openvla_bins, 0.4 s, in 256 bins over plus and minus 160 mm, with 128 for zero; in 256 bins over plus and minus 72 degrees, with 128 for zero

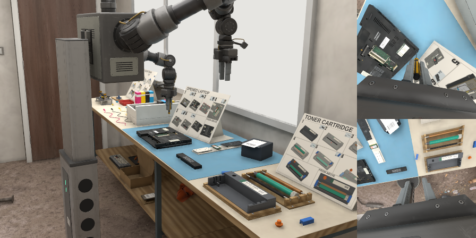R 195 -176 1617, 0 97 24, 48 21 -85, 30. L -59 -70 2371, 0 97 24, 55 -20 81, 14. Base. Camera 1457, 0 -97 -24

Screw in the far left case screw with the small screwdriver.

128 128 128 128 128 128 69 128 129 129 128 43 107 0 128 128 128
